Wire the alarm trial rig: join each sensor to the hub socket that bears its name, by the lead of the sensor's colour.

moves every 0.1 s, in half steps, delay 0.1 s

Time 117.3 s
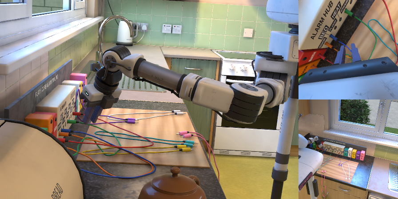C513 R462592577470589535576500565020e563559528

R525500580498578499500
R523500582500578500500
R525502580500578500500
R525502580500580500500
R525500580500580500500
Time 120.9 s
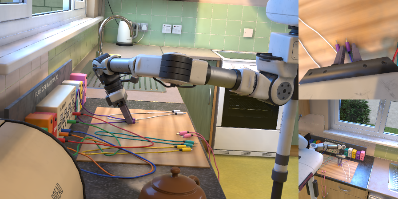C513 R492610644547588499498500400023e523547577

hold
hold
hold
hold
hold
hold
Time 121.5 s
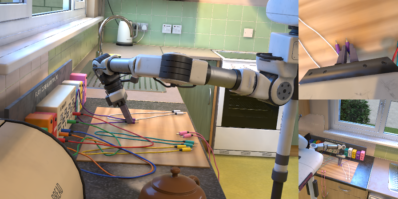C513 R492610644547588499498500400010e523547577

hold
R500492500
R502480501500498500500e504484498
R509460505500492500500e508474494
R518442510500484500500e513464487
R537428518500468500500e524454471
R555422527501450498500e536446457
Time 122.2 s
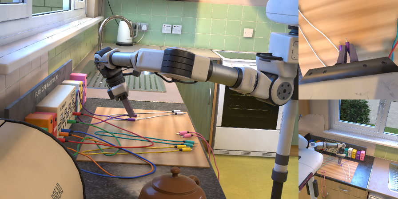C513 R494602645547588502504500400010e525542575

R567420535501438498500e542452446
R571420540501436498500e540470445
R570420547501438498500e532488451
R568420553501444498500e522496467
R562420559501450498500e513494485
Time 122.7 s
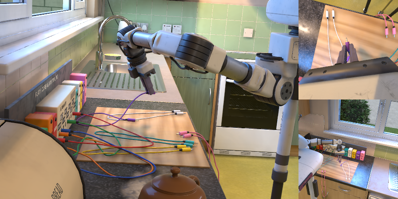C513 R511581654539589525554500416010e535531562

R561422564501454498500e503494500
R560422565501456498500e495494512
R557424566501456498500e491492521
R555428566501456498500e489486529
R545438565501456498500e484486538
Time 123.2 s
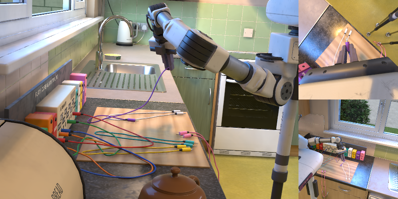C513 R527560671525589539584500446010e535529563

R512464561503450500500e476504542
R476494558503444500500e475510539
R441524555501440498500e477512538
R420544553501436498500e482504537
R409554547500434500500e481510539
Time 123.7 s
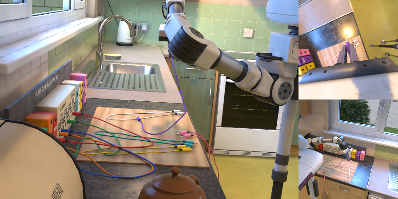C513 R527554687504588547600500492010e530529574

R405556536502432501500e486502535
R402558518502428501500e487508528
R399560502500426500500e487512525
R399562494500426500500e490504528
R398562488499424502500e493494533
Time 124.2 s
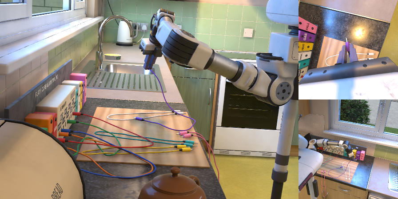C513 R502569695476588540585499553010e525531583

R398560486499424502500
R396560484500424500500
R398562483500424500500
R402560484499430502500
R409554487499444502500
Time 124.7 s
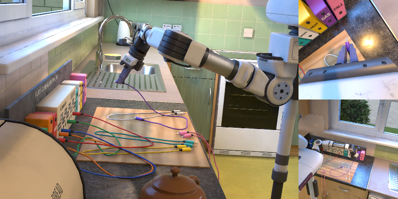C513 R475585693456589515531499595010e522532596

R420546491500462500500
R434536492500480500500
R450524495499492502500
R467512496
R481506498
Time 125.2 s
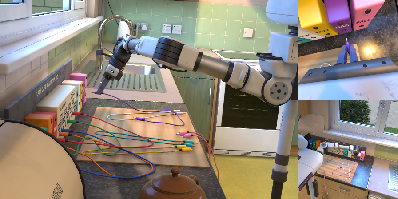C513 R455596691453588500500500600010e519538608

R488500498
hold
hold
hold
R498504499
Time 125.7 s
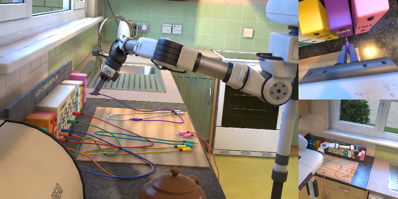C513 R453597691453588500500500600010e519539609

R496508499
R491512498
R488514498
R487514497
R487512497
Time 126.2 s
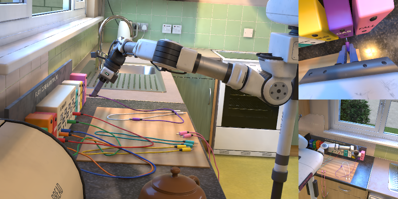C513 R451599691453588500500500600010e519541610

R486506499
R484502500
R482500500
R482500500
R480500499
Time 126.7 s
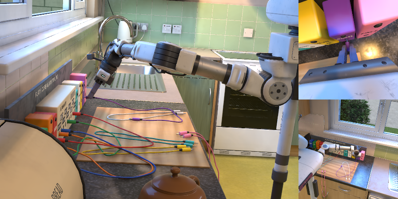C513 R447600690454589500500500600010e519543611

R477498499
R477498499
R480498499
hold
hold
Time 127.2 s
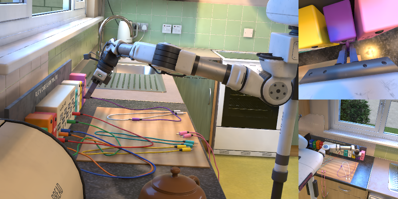C513 R445601691455589500500500600010e518544613

hold
R496498499
R501498498
hold
R501498498
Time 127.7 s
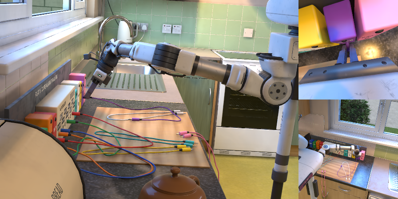C513 R445601691454589500501500600010e518544613

hold
hold
R501498498500500500510
R501498498500500500509
hold
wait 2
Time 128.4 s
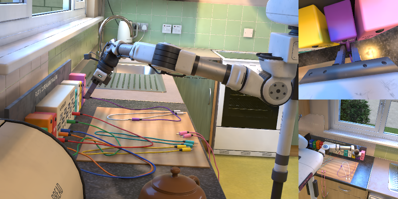C513 R445600690453588501501500600019e518543612

R502500501
hold
hold
hold
R504494501
R511486499
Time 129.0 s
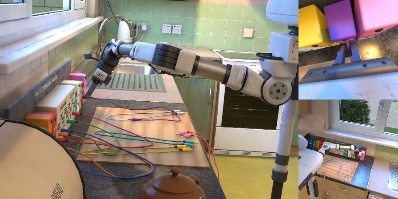C513 R445600690453588500501500600019e518543612

R525472498
R541464495
R561468483499498494500
R576476467500498490500
R585488448500498487500
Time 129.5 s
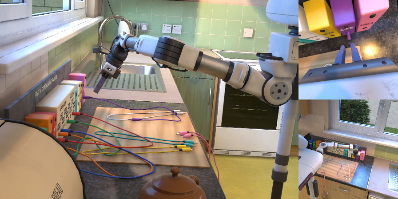C513 R456593688455589500500500600019e520538607

R590498435500496484500
R591504427499494479500
R591504427499496479503
R591504427501496480500
R591506427501496480500
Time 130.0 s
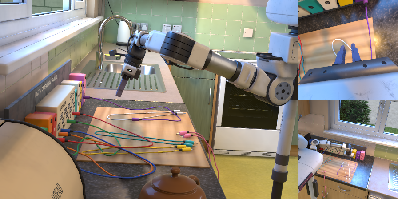C513 R480592670469595499497500600019e524532586

R586510431500496482500
R577514439500496482500
R551524457
R529534475499498492500
R512532489
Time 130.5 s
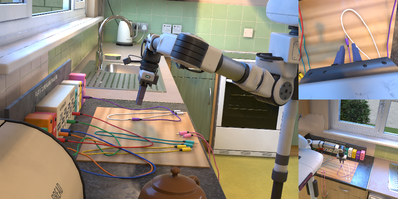C513 R499596655481598499494500600022e531532568

R501522496
R498512499
hold
hold
R500502500
hold
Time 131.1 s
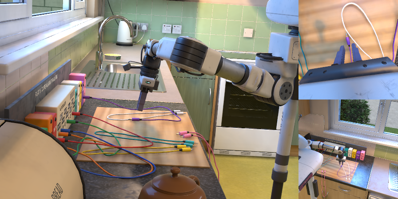C513 R499600654483598499493500600022e531534567

hold
hold
R497508500
R494516498
R493528496500498500500
R491534495
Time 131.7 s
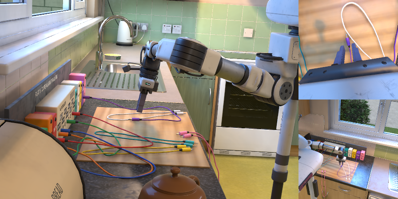C513 R499602654483599499493500600022e530535567

R494534498
R497528497
R498520499
R500512500
hold
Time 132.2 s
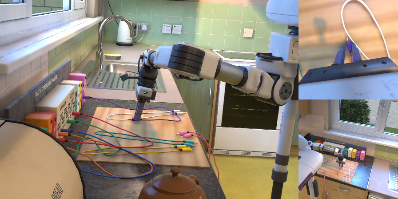C513 R497610653483599498492500600022e529539567

hold
R500500500500500500478
hold
hold
hold
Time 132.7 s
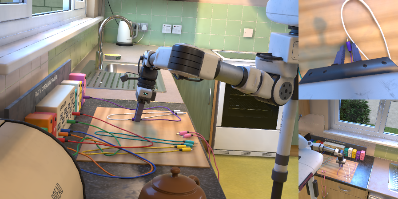C513 R497611653483598498492500600022e529539567

hold
hold
hold
hold
R500492500
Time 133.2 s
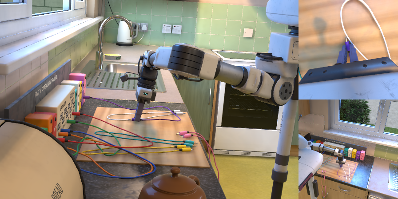C513 R497610653483598498492500600011e529539567

R500480500
R495464496
R488454490
R473452480
R457454467
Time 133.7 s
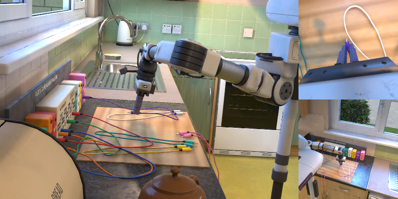C513 R495602652483598498492500600011e531536566

R446464450500504500500
R441474433
R437482422500504500500
R436486414500506500500
R439490411500506500500
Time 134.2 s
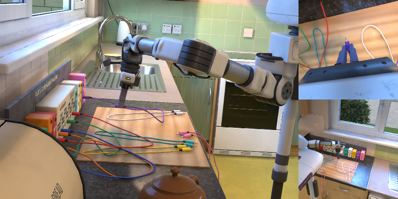C513 R480594635483599499496500600011e535535559

R439492413499506502500
R441500430499504502500
R447510448
R453516472500502500500
R462516489
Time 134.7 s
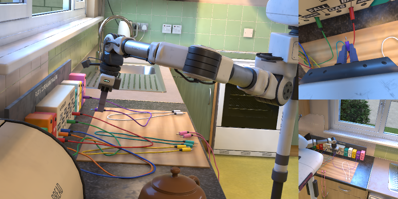C513 R465595617483599500499500600011e539538553

R476512498
R486504501
R492500501
hold
hold
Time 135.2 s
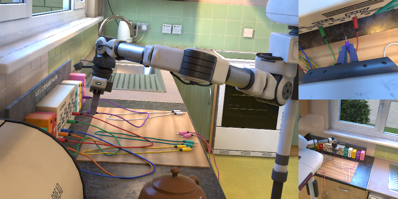C513 R459597616483599500500500600011e536540555

hold
R494500501
R489502501
R479508501
R473510501
R470512501
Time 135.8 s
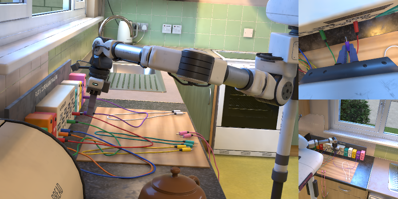C513 R456598616483599500500500600011e535541557

R472512500
R477510499
R480508499
R484506500
R484504500
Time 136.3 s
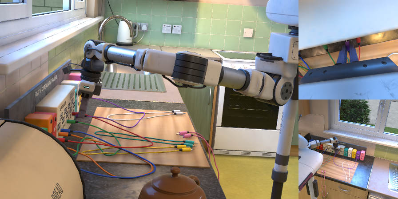C513 R450601617483599500500500600011e531544561

R484500500
R484498500
R483500502500500503500
R482500500
R479500501
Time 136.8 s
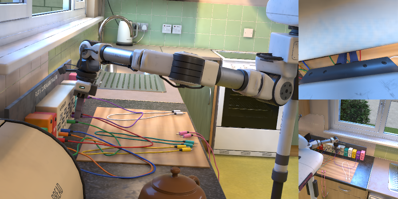C513 R446601616484599500500500600011e530544564

R477500499
R479500501
R476500501
R476500501
hold
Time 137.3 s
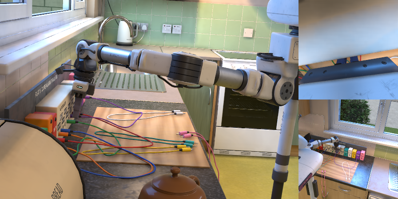C513 R445601616486599500500500600011e528545566

hold
hold
R496498499
R500498500
R503498500
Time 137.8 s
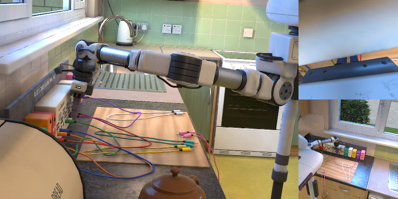C513 R443601617484599500500500600011e528545566

hold
hold
R503498500500500500510
R503498500500500500509
hold
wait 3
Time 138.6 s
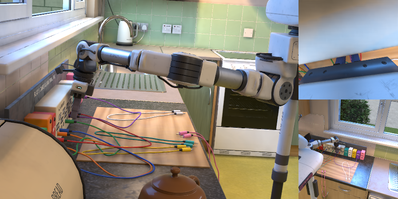C513 R444601616482598500500500600021e529545565

hold
hold
R500500500
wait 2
R504494501
R512484502
R527472502500502500500
R543464504500506500500
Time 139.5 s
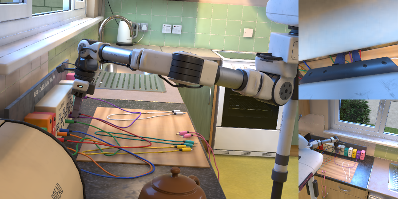C513 R445599617482598500500500600020e529544564

R557466519499520502500e524486468
R566476536500538503500
R570488553501556506500
R571496564502570507500
R572502570503576505500
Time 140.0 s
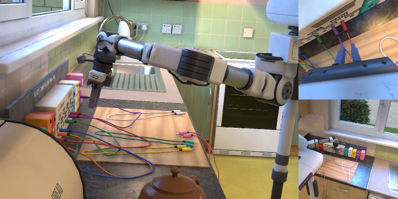C513 R460592624480598505527500596020e535541556

R572502573505578507500
R571502574506578505500
R572502573506578505500
R572502573507578504500
R572502573509578502500
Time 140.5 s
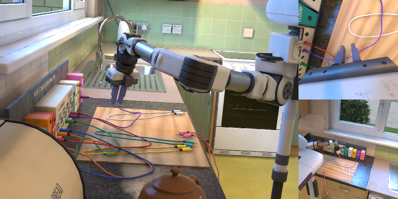C513 R480592643484596523584500555020e536546553

R572500573509578502500
R571502571507576501500
R572500573508576499500
R572502573508578496500
R574502571508578496500
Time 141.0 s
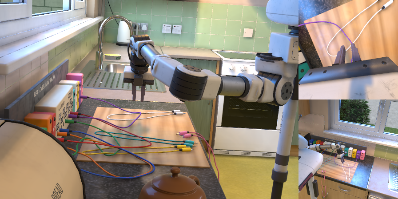C513 R500592662505593535599500485020e530554560

R572500570508578496503
R574500571507578495500
R571502571505576494500
R569506567505572494500
R564512561505564494500
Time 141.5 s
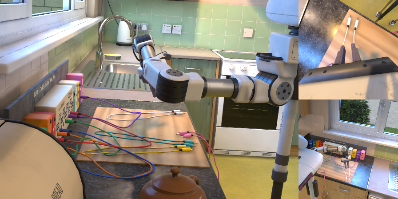C513 R519592681533590527564500423023e521561580

R550522544504546495500
R534532528501526496500
R520528514501512498500
R509518505
R504510501
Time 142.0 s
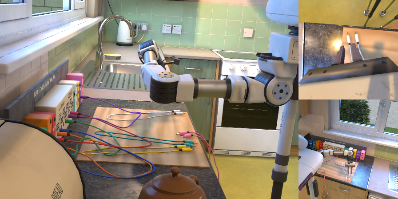C513 R531598692545588515531500405023e517566595

R500506500
R500504500
hold
hold
hold
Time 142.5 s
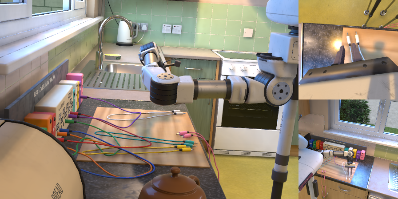C513 R532600692545588515531500405023e517567595

R504504501
R512510502497500500500
R519518502
R525524505
R523526503
R516526503500502500500
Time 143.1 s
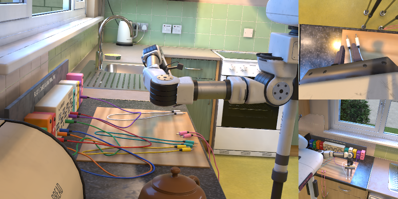C513 R535603692545588514531499405023e517568596

R509524502
R504520501
R500514500
R498510499
hold
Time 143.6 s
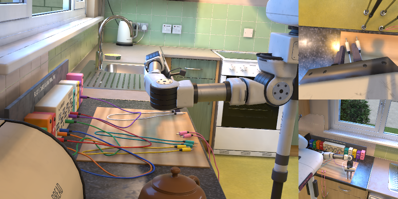C513 R538609693545588514531499405023e518571596

hold
R500500500500500500478
hold
hold
hold
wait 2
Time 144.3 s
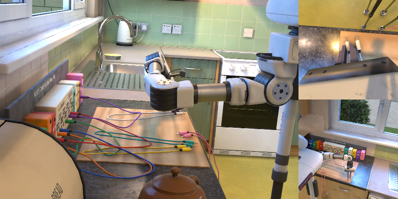C513 R538610693545588514531499405011e518571595

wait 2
R500490500500498500500
R500476500500496500500
R498454493500486500500
R493440486500474500500
R478444474500456500500
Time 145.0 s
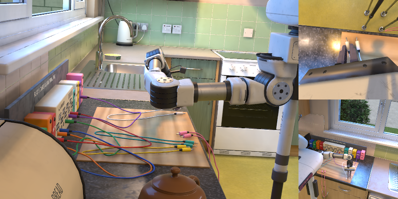C513 R538605692544588516535499406010e518569594

R461456463500442500500
R441474452501432498500e527490405
R428488446502424501500
R422496441502422501500
R422496441500422500500
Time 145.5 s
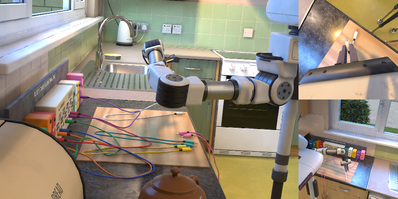C513 R525595682529588537579500439010e523563573

R422496441500422500500
R422496441500422500500e539482437
R421496442500422500500e536480447
R422496443500422500500e532472459
R422496441499422502500e528468466
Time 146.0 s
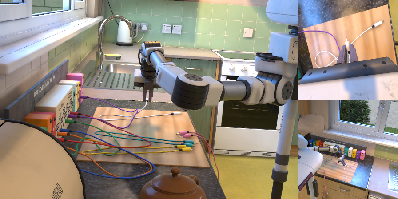C513 R504594666497588547600500508010e534559554

R423496439500422503500
R422494441502420501500
R423494442500420500500
R422496441500422500500
R423496442502422501500
